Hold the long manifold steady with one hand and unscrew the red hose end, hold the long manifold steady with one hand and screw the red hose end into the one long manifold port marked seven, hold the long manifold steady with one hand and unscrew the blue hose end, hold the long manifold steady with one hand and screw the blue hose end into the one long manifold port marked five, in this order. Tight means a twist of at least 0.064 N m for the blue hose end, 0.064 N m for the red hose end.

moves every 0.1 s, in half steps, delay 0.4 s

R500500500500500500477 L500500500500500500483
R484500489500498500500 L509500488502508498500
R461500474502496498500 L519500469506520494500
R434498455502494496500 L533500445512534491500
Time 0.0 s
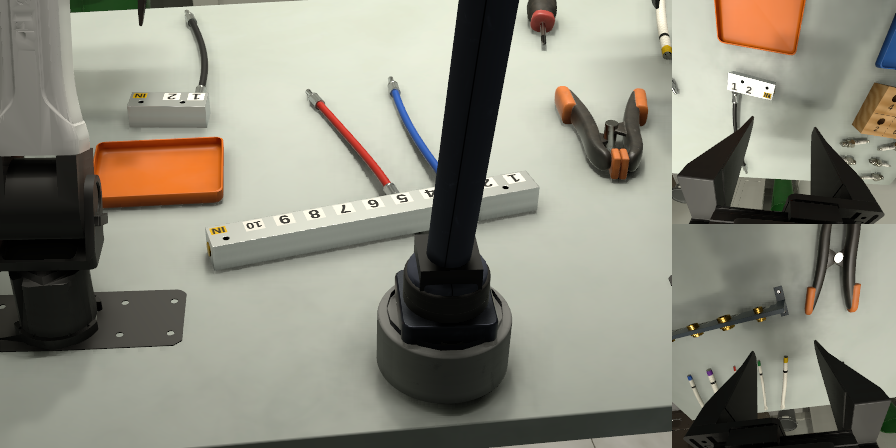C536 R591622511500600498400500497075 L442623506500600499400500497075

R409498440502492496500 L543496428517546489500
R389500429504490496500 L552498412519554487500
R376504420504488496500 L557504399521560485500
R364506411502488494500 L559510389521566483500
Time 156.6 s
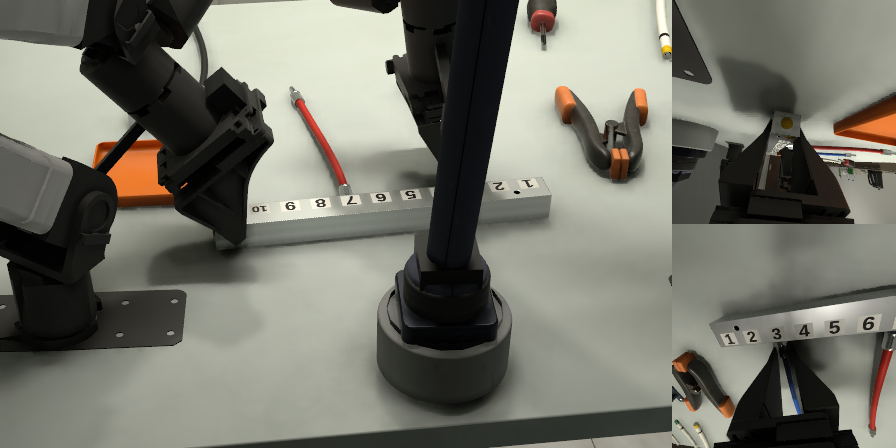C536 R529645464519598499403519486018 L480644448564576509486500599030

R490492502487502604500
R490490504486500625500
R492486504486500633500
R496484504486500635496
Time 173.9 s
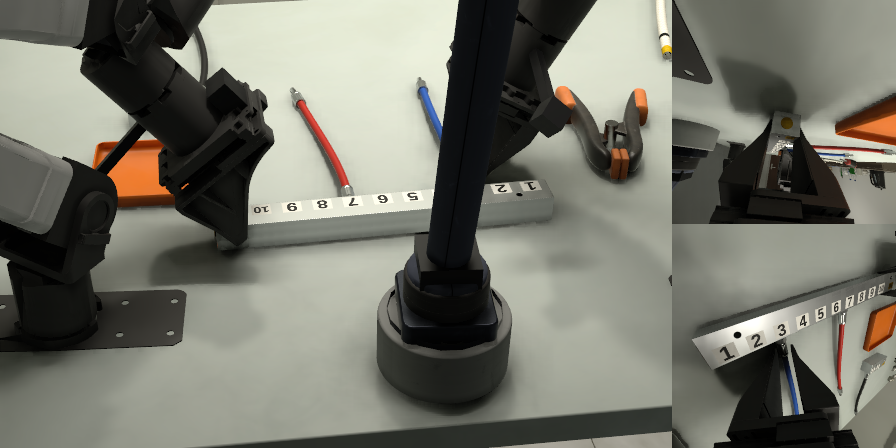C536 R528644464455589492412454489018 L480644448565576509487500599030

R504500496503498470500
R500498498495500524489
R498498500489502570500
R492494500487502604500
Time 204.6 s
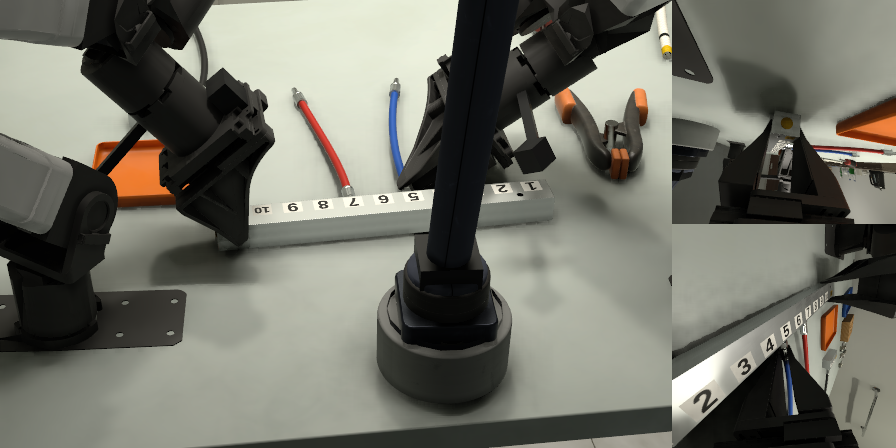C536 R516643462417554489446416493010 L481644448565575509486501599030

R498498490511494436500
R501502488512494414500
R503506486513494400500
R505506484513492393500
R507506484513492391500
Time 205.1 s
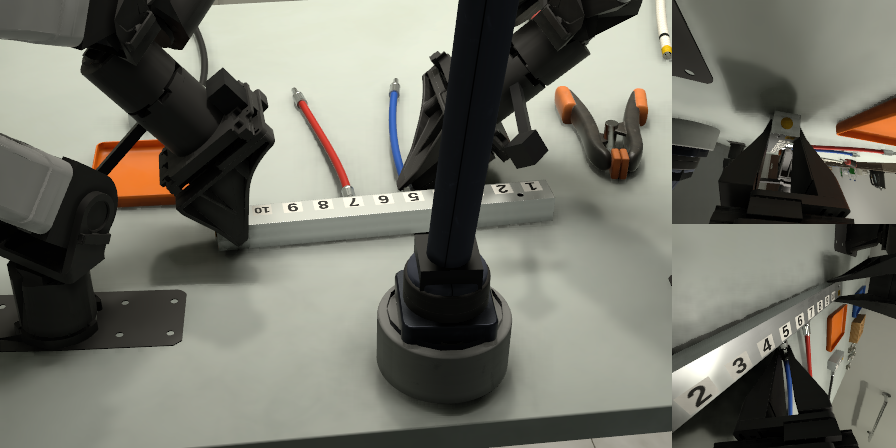C536 R515643461424564490436423492010 L481644448565575509486501599030

R509506484511492396500
R509506484510492406500
R507504484508492426500
R505504486505494446500
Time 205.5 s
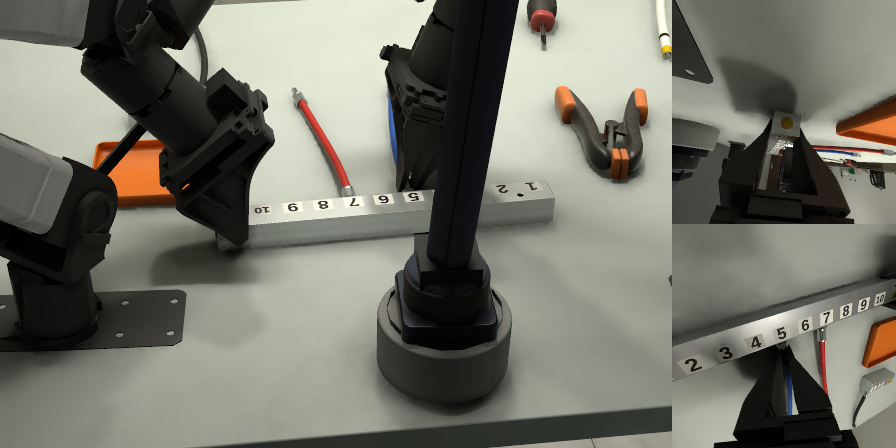C536 R515644461469595496406469488010 L481644448565575508486501599030

R500504496500494468500
R500504506
R498504510
R497504512
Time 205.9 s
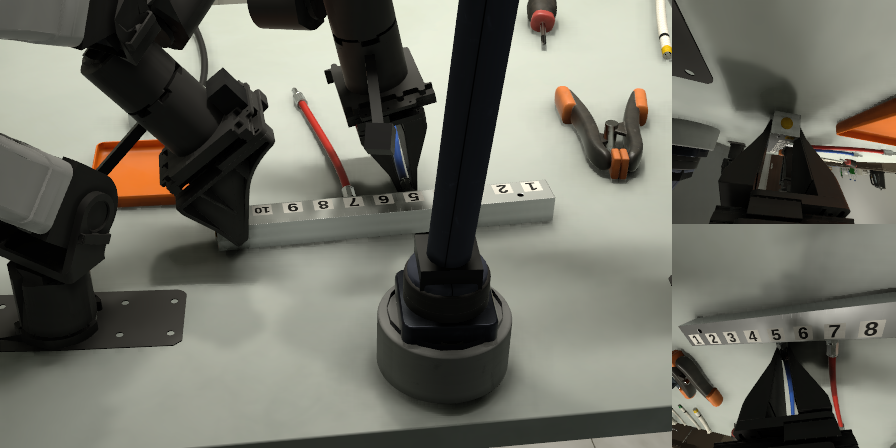C536 R517645461524597503404524487010 L481644448565575509486500599030

hold
hold
R496504508498496502510
R498504508498496502508
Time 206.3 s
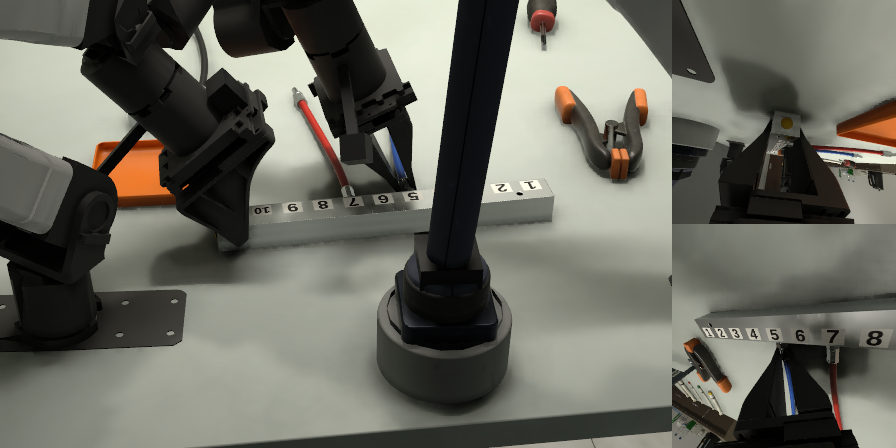C536 R517645462537593504408537487010 L481644448565575508485501599030

hold
R498504506
R498504502500498504500
R496502494495502520500
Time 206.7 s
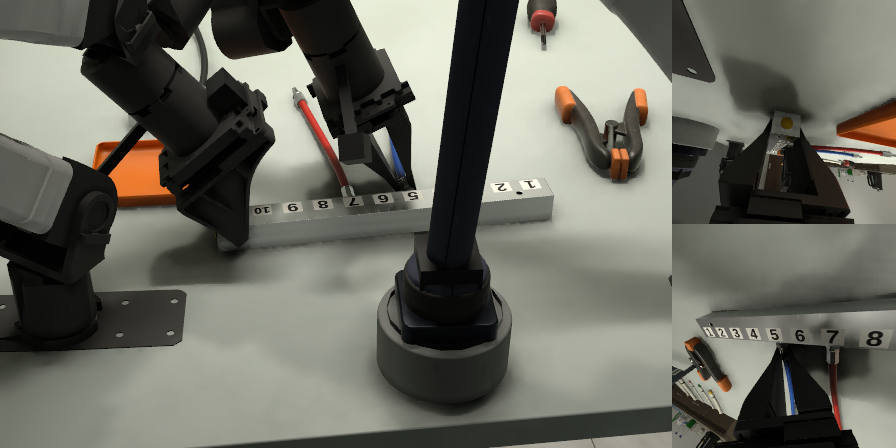C536 R517645462538592503409538487012 L481644448565575508485502599030

R497498486490504540500
R497492486487504569500
R492488494485502595500
R494486500484502617500
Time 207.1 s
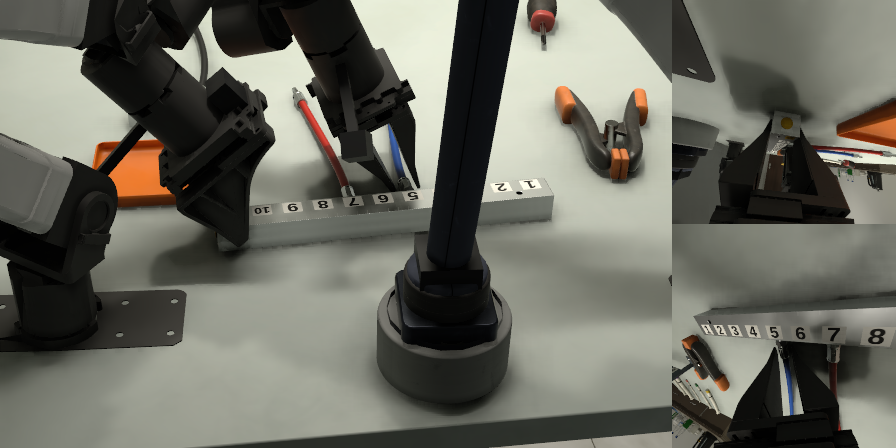C536 R517645463537593503408537485018 L481644448565575509485502599030

R496484500484500627500
R502486496484500625500
R504488494485500615500
R504492494488500594500
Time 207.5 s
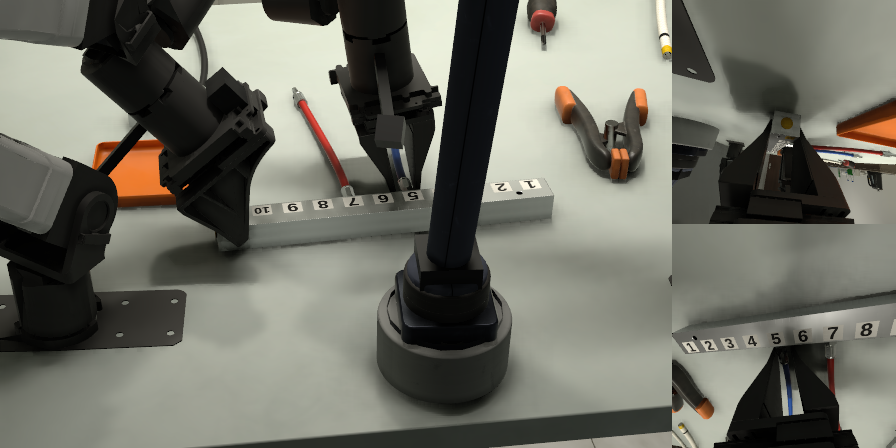C536 R516645461503600496401503487018 L481644448565575509485502599030

R504496496491498568500
R500494498499498526500
R496494498507496484490
R498502496511498442500
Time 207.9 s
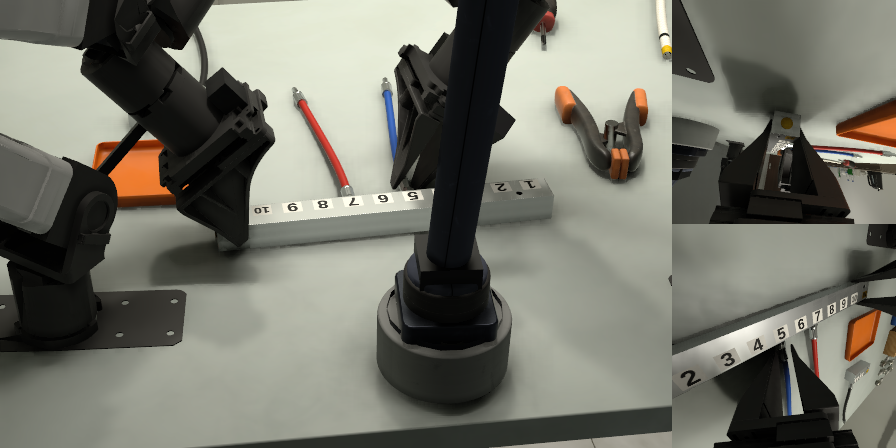C536 R515643462442581489420441491018 L481644448565575509485501599030

R498504494512496412500
R502508492515498387496
R504508492518498373496
R508508492518498373500
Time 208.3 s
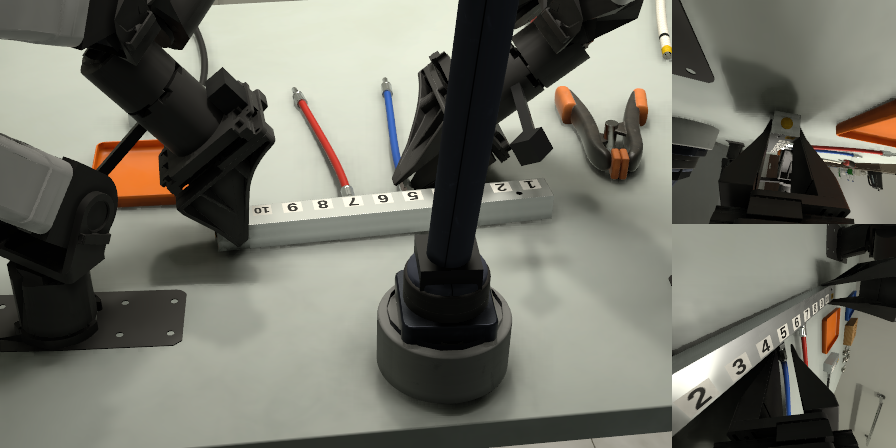C536 R515642461419557486444418492018 L481644448565575509485501599030

R508508492518496379500
R508506492515496403500
R506504492509498428500
R502502494503498474500
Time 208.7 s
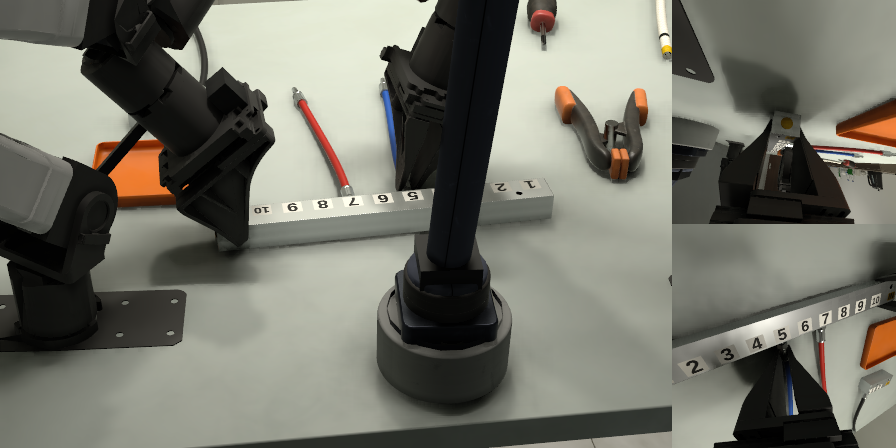C536 R515644461468594492406467488010 L481644448565575509485501599030

R498500496495500518510
R494498496489498560508
R494496496486498593500
R496490500484500617500
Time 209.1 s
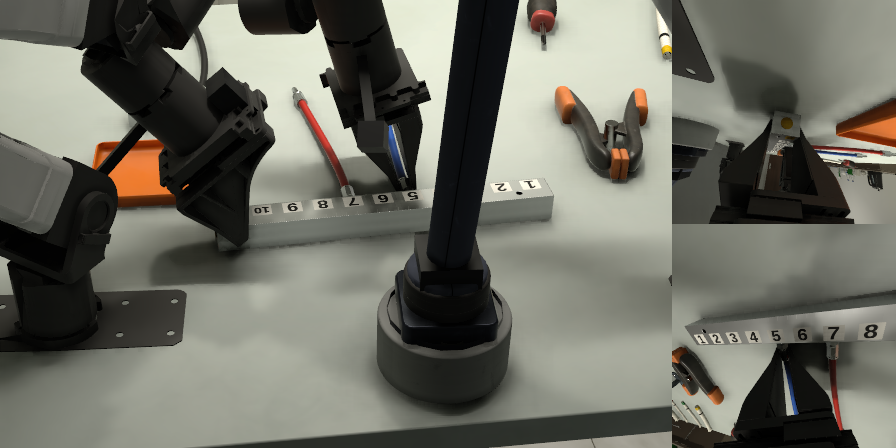C536 R517645461528596501405528487010 L481644448565575509485501599030

R496484504484500629500
R500484502484500627500
R502486498484500617500
R504492494485500595500
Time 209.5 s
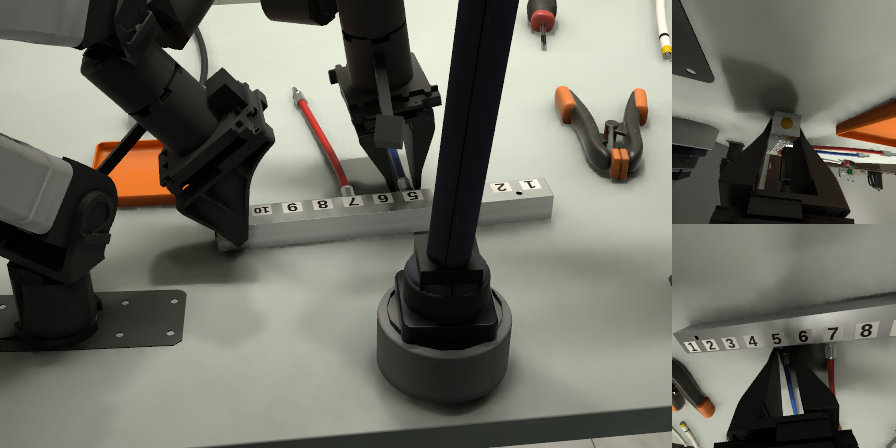C536 R516645461504600496401504486018 L481644448565576509485501599030

R506496494491498568500
R500494496501498526500
R496496498507498484489
R498504496511498442500
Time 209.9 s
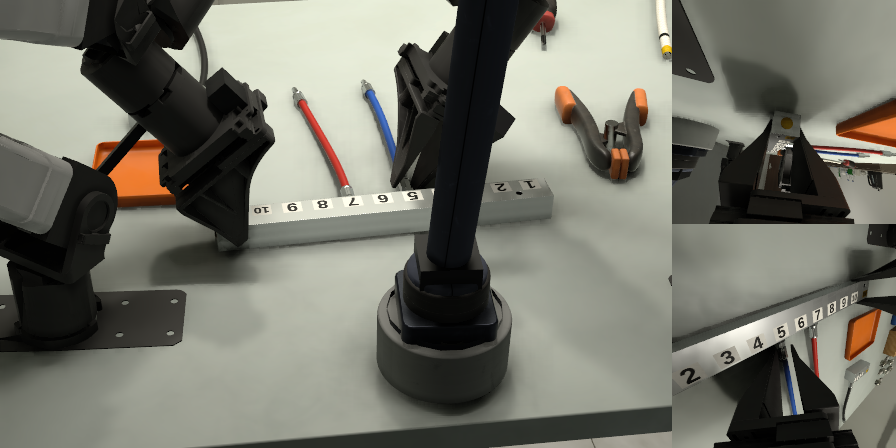C536 R515643462436576488425435491018 L481644448565576509485501599030

R500506494512498410500
R502510492515496385500
R504510492518498371500
R506510492518498371496
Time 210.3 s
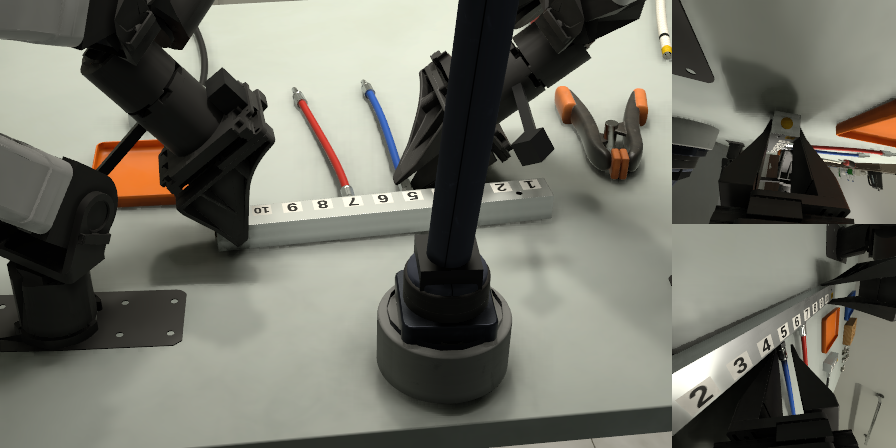C536 R515643462420559487441419492012 L481644448565575509485501599030

R508508492518496379500
R508506490515496401500
R506506492509498428500
R502502494501498474500
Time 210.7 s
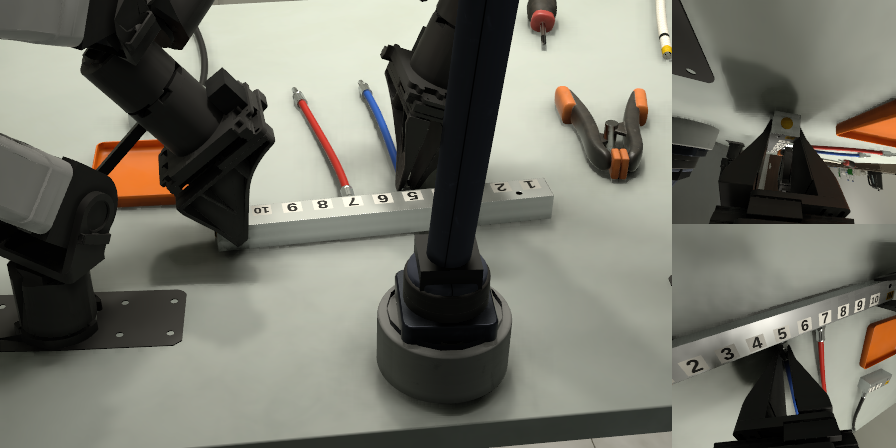C536 R515644461468594492406467488010 L481644448565576509485501599030

R498500496495500518510
R494498494489498560508
R494496494486498593500
R494490498484498617500
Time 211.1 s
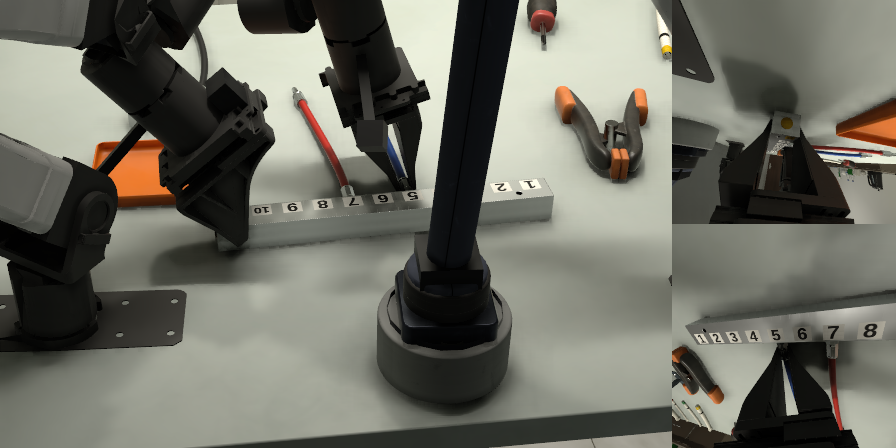C536 R517645461528596501405528487010 L481644448565575509485501599030

R496484502484500629500
R498484500484500629500
R502486496484500619500
R504494494485500595500
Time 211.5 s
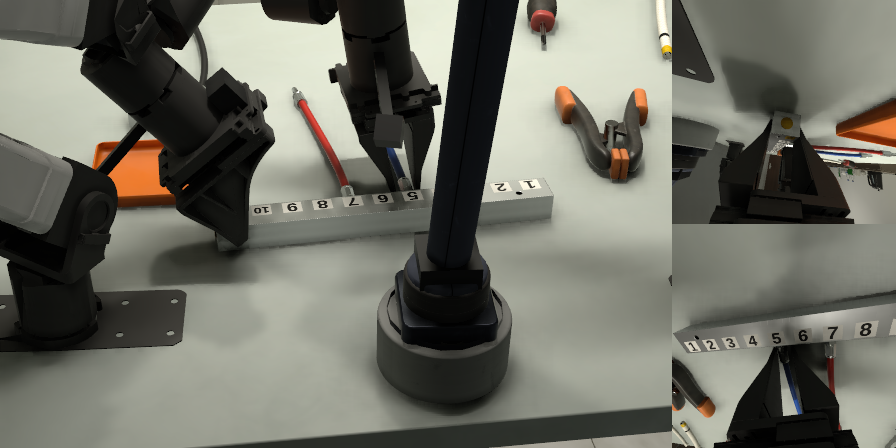C536 R516645461504600496401504487018 L481644448565576509485501599030

R506498496489498570500
R504498498494498542500
hold
hold
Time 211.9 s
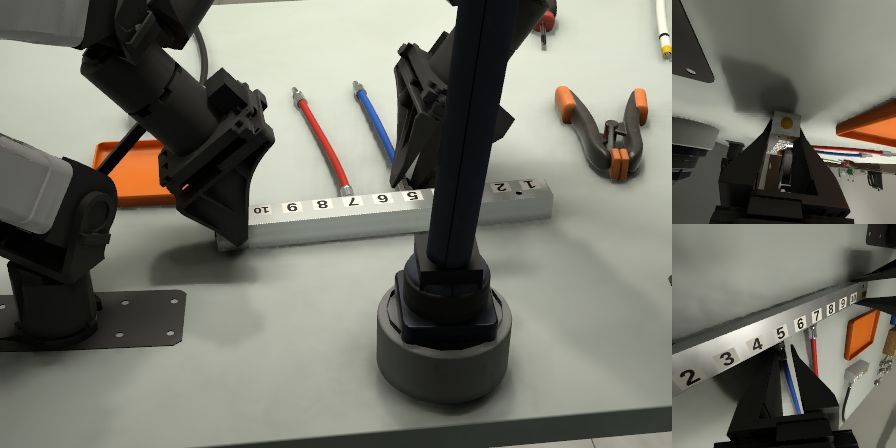C536 R515643462435575488425434491018 L481644448565576509485501599030

hold
R498500498503500488489
R496498500507498470500
R496498500511498440500
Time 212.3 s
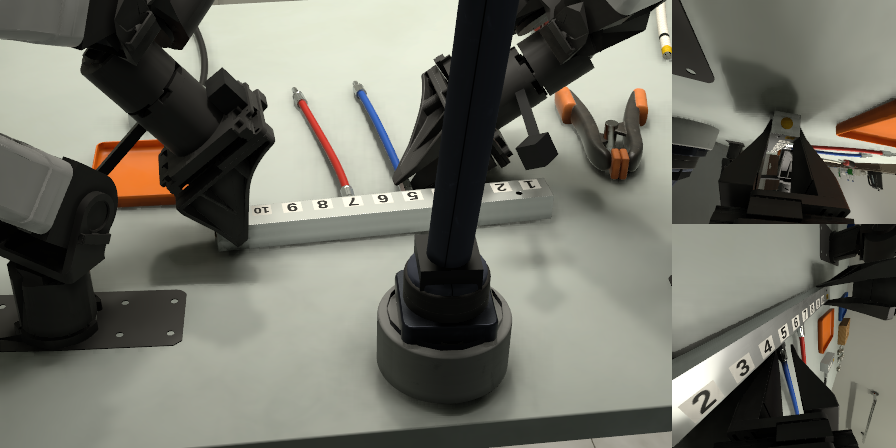C536 R515642462415551485449414494018 L481644448565576509485501599030

R500504496514496411500
R502508494517498385496
R506510494520498369500
R508510492520496369504
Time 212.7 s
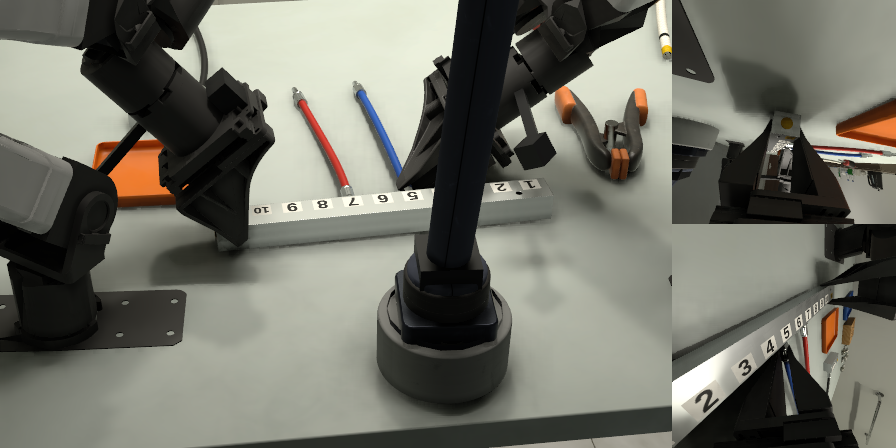C536 R515643461419557485443418493010 L481644448565575509485501599030

R508508492520496377500
R508506492517496399500
R506504492512496426500
R502502496503498474500
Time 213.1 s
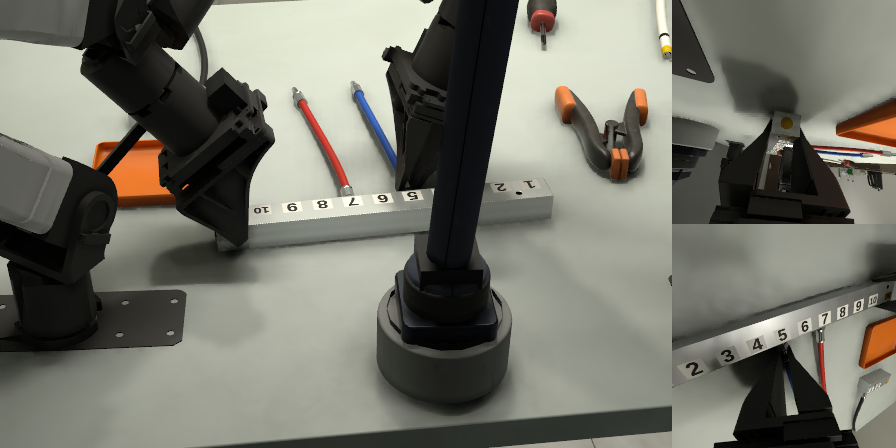C536 R515644461467594491407466488010 L481644448565576509485501599030

R496500498495498520510
R494498496489498562508
R494492498485498595500
R494484504484500619500
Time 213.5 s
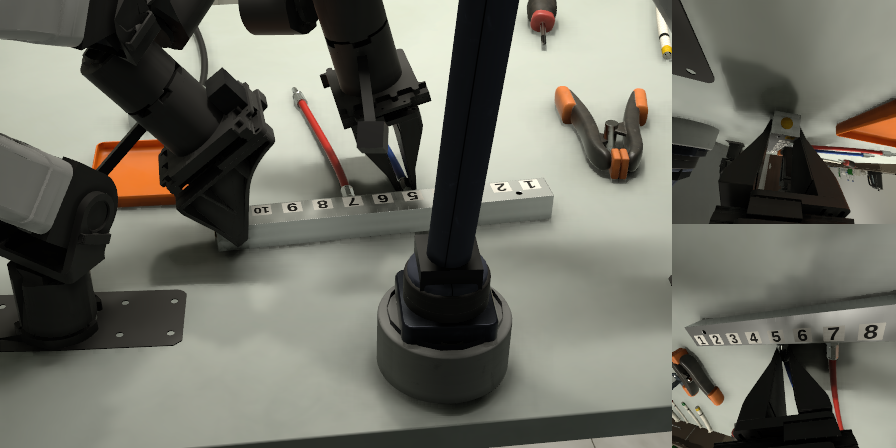C536 R517645461528596501405528487010 L481644448565576509485501599030

R494482506484500633500
R500484502484500633500
R504488496484500621500
R506492492485500597500
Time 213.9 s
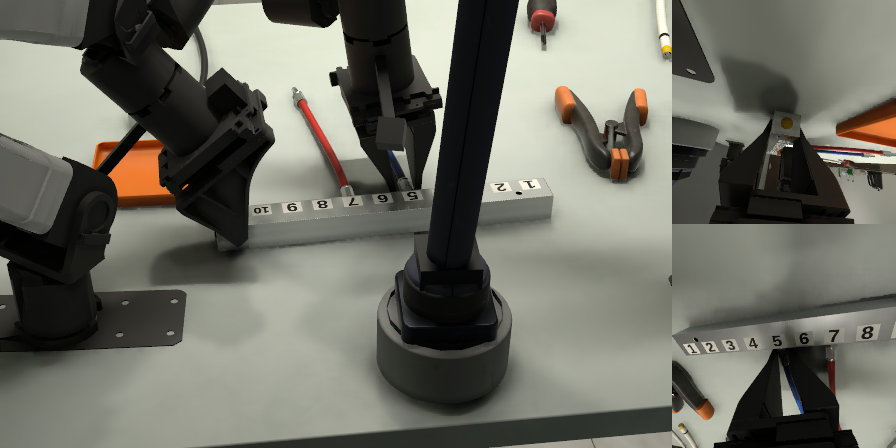C536 R516645461503600496401503486018 L481644448565576509485501599030

R506496494489498570500
R500494496499496526500
R496496498507496484489
R498504496511498440500
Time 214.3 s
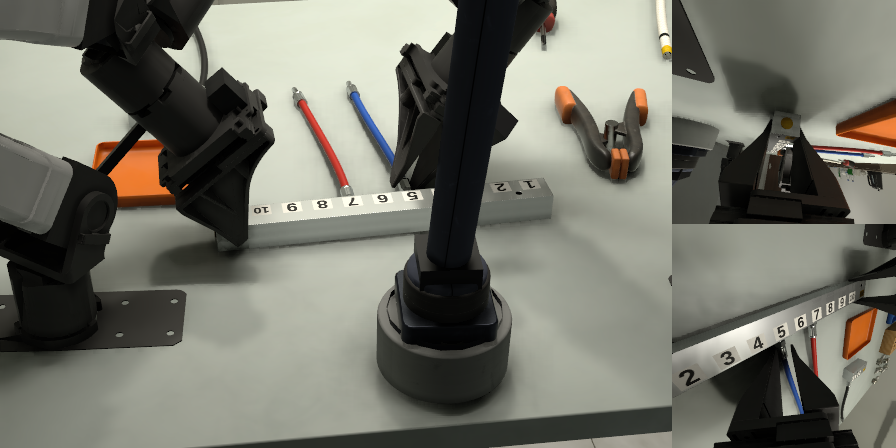C536 R515643462434574488427433491018 L481644448565576509485501599030

R500506492514498409500
R502510492518498383500
R506510490518496369496
R508510490518496367500
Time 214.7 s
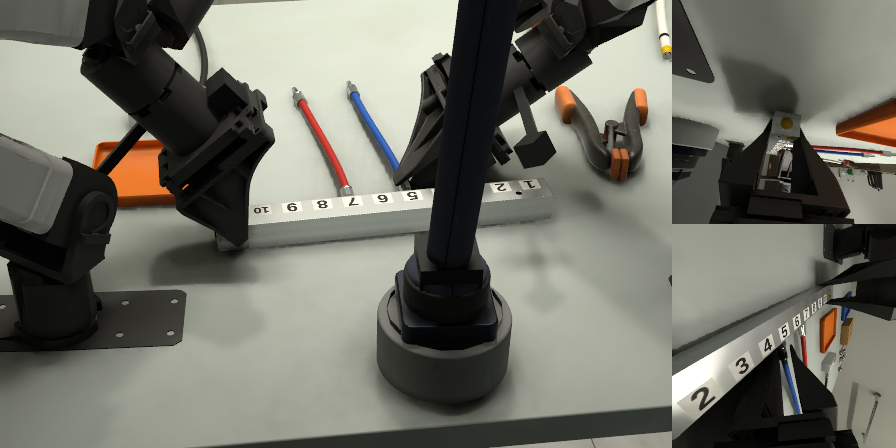C536 R515643462419556486444417492011 L480644448565576509485501599030

R510508490518496375504
R508506490515496399500
R506504490510498426500
R502502492501498474500
